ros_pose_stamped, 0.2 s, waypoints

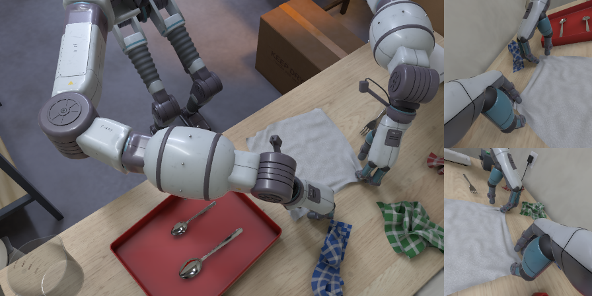R 893 -101 879, -14 1 -99, 70 71 -10, 30, tips 21 32 153, 30 83 155, 6 83 155. L 897 110 878, -14 0 -99, -72 69 10, 31, tips 22 -32 153, 30 -83 155, 6 -83 155. Base. Camera 1067 -472 1790, -41 29 -87, 58 81 0
right_pose: {position: {x: 0.8930, y: -0.1015, z: 0.8786}, orientation: {x: -0.379, y: -0.923, z: 0.024, w: 0.066}}
right_gripper: {position: 0.0304}
right_thumb: {thumb_x: 0.0213, thumb_y: 0.0323, thumb_z: 0.1533}
right_index: {index_x: 0.0297, index_y: 0.0828, index_z: 0.1548}
right_middle: {middle_x: 0.0057, middle_y: 0.0833, middle_z: 0.1546}
left_pose: {position: {x: 0.8969, y: 0.1100, z: 0.8778}, orientation: {x: 0.393, y: -0.917, z: -0.026, w: 0.065}}
left_gripper: {position: 0.0305}
left_thumb: {thumb_x: 0.0216, thumb_y: -0.0324, thumb_z: 0.1531}
left_index: {index_x: 0.0303, index_y: -0.0833, index_z: 0.1546}
left_middle: {middle_x: 0.0060, middle_y: -0.0834, middle_z: 0.1546}
base: {forward: 0.0000, left: 0.0000, turn_left: 0.000}

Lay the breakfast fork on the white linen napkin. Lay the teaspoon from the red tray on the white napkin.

right_pose: {position: {x: 0.8939, y: -0.1020, z: 0.8936}, orientation: {x: -0.379, y: -0.923, z: 0.024, w: 0.066}}
right_gripper: {position: 0.0302}
right_thumb: {thumb_x: 0.0215, thumb_y: 0.0320, thumb_z: 0.1533}
right_index: {index_x: 0.0297, index_y: 0.0827, index_z: 0.1549}
right_middle: {middle_x: 0.0060, middle_y: 0.0835, middle_z: 0.1544}
left_pose: {position: {x: 0.8983, y: 0.1103, z: 0.8938}, orientation: {x: 0.393, y: -0.917, z: -0.026, w: 0.065}}
left_gripper: {position: 0.0304}
left_thumb: {thumb_x: 0.0213, thumb_y: -0.0320, thumb_z: 0.1530}
left_index: {index_x: 0.0304, index_y: -0.0832, index_z: 0.1554}
left_middle: {middle_x: 0.0060, middle_y: -0.0839, middle_z: 0.1541}
base: {forward: 0.0001, left: 0.0000, turn_left: 0.000}
